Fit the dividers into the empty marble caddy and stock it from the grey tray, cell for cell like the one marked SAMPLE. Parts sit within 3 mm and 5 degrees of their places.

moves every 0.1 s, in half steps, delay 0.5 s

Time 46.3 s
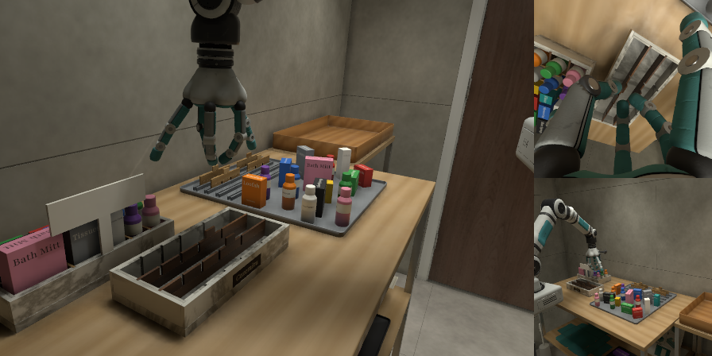C519 R480544409499600501541501409017t500484647i595469642m510513646r490513647l405469643e572437394

R501520585499590506500
R501518585499590506500
R501520585499590506500
R501520587499590506500
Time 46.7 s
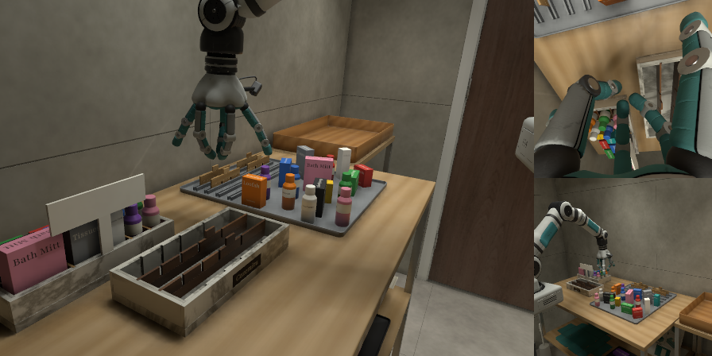C519 R479549429497600502473501404017t500484647i595469642m510513646r490513647l405469643e570441402

R500520589496590507500
R500520591496588507500
R499522593496586507500
R500524591496582507500
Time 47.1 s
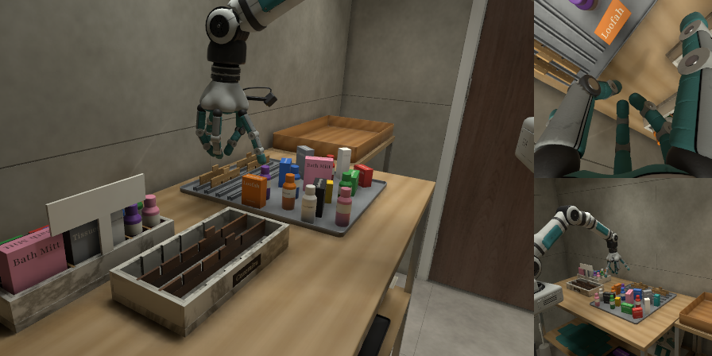C519 R479553447495600503418498443017t500484647i595469642m510513646r490513647l405469643e568448411

R500528581496570507500
R500534564497556505500
R500536539499536504500
R501532519500518502500
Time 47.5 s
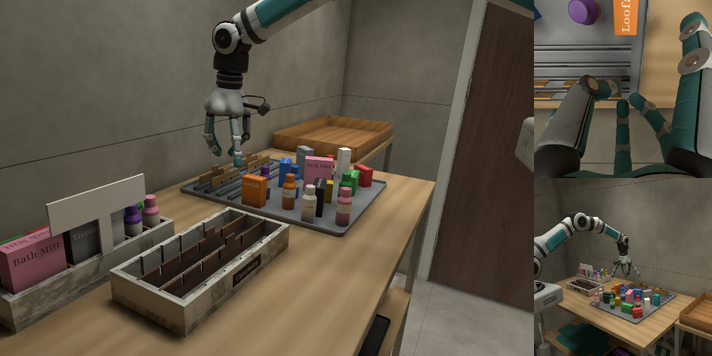C519 R478558467493600504400492506017t500484647i595469642m510513646r490513647l405469643e566457420

R502518507
hold
hold
hold
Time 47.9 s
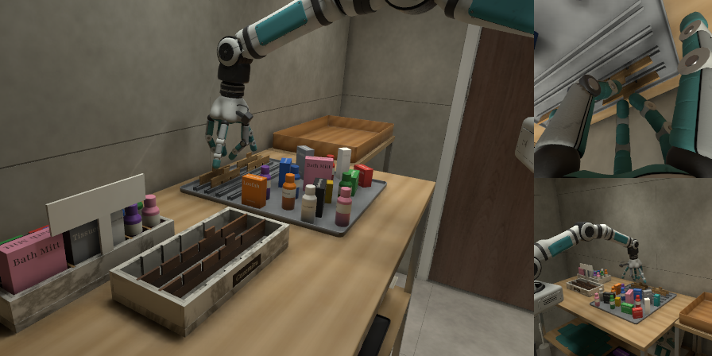C519 R477566481491600505412490547017t500484647i595469642m510513646r490513647l405469643e565470427

hold
R500514498
R500530500
R502534500
